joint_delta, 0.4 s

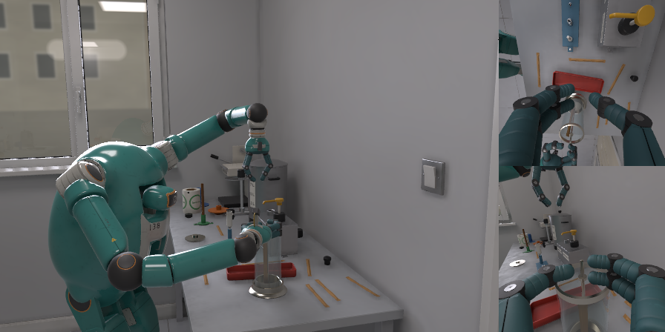R joints 52 38 -37 85 138 -50 8, 503 25 231, 0 100 1, 100 0 1, 15, tips 0 -18 129, 12 15 131, -12 15 131. L joints 117 80 -83 108 -65 95 83, 416 250 342, -1 0 -100, 87 49 -1, 18, tips 0 18 146, 12 -18 147, -12 -17 146. Torso joints 472. Base. Camera 840 -1266 614, -28 95 -15, 96 29 -2

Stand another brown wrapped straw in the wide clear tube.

R498511507507503494506505t500498500i500504500m500504500 L500500500500500500500501t500500500i500500500m500499500 B500500500
